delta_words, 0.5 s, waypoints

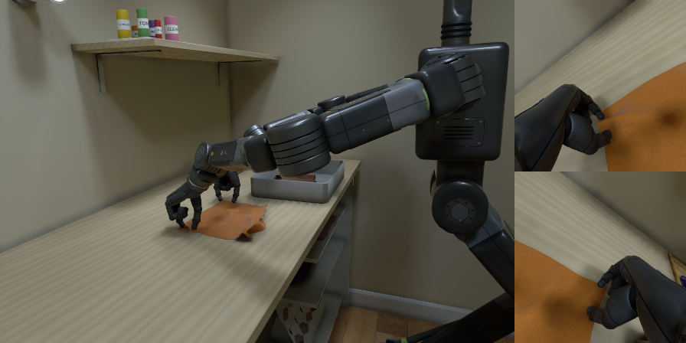R -106 373 1171, -3 100 -6, -88 0 48, 22, tips 15 21 124, 15 73 126, 6 43 74, -10 40 66, -21 39 59. L -196 376 955, 4 100 7, 93 -1 -37, 10, tips 15 -29 124, 16 -64 125, 6 -43 71, -10 -41 63, -21 -39 57. Base. Camera 1191, 0 24 97, 100 2 0

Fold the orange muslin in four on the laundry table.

R right 8 down 7 near 4t499500500i500500499m500500500r500500500l500500500 L right 1 down 5 near 2 tipaway 0 open 2t500501500i499498501m500500502r500500502l500500501 B500500500
